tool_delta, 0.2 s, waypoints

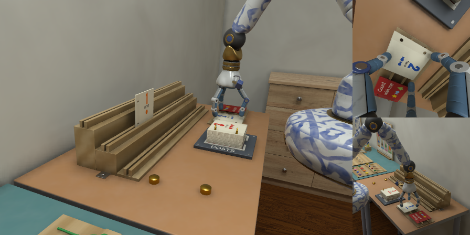R 194 256 880, 0 100 0, -93 0 37, 94, tips 0 -55 147, 47 27 147, -47 27 147. Base. Camera 301, 1 31 95, 100 -5 0

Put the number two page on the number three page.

R500500501500500500533t500482500i516509500m484509500 B500500500
